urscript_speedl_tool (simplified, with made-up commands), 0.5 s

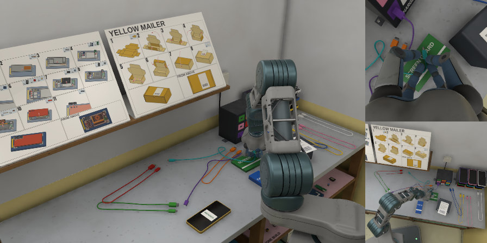R 287 805 1243, 13 87 48, 52 35 -78, 29, tips 0 -30 158, 12 0 157, 0 18 158, -18 0 158. Base. Camera 854, -1 47 88, 100 1 0

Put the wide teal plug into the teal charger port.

speedl(in_tool([0.005, -0.003, 0.013, 0.17, -0.24, -0.53]), a=5)
rq_move(209)
set_thumb([0.000, 0.000, 0.000])
set_index([0.000, 0.000, 0.000])
set_middle([0.000, 0.000, 0.000])
set_ring([0.000, 0.000, 0.000])
set_base([0.000, 0.000, 0.000])
